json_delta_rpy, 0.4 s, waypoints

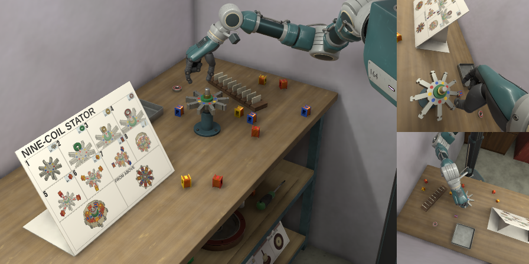R 404 -515 974, 0 -1 -100, 100 -5 0, 28, tips 15 17 124, 15 77 125, 7 43 72, -10 41 62, -21 40 57. Base. Camera 895 1049 1858, -25 -80 -55, -95 30 -1

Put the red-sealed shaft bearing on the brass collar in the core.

{"arm": {"position": {"x": 33.0, "y": -141.9, "z": -13.5}, "rotation": {"roll": 0.0, "pitch": 0.1, "yaw": -25.2}, "grip": 0.30, "thumb": {"thumb_x": -0.2, "thumb_y": -0.9, "thumb_z": 0.0}, "index": {"index_x": -0.2, "index_y": 0.7, "index_z": 0.0}, "middle": {"middle_x": 0.0, "middle_y": 0.1, "middle_z": 1.4}, "ring": {"ring_x": 0.0, "ring_y": -0.1, "ring_z": 3.8}, "little": {"little_x": 0.0, "little_y": -0.4, "little_z": 1.5}}}
